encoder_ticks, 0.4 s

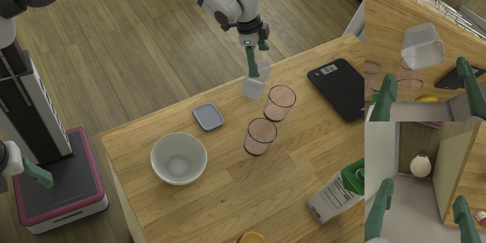R joints 101 -4 18 -158 111 -150, 522 71 286, 0 0 -100, 0 100 0, 100. L joints -19 92 69 89 -51 23, 292 745 134, 29 30 -91, -72 70 0, 100. Torso joints 841. Camera 837 235 888, -48 24 -84, 38 92 5
3201,2005,2253,245,3309,340,100,1834,3093,2833,3063,1469,2310,100,841

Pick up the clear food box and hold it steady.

3201,2006,2252,245,3308,339,100,1982,2957,2735,2919,1408,2247,100,841
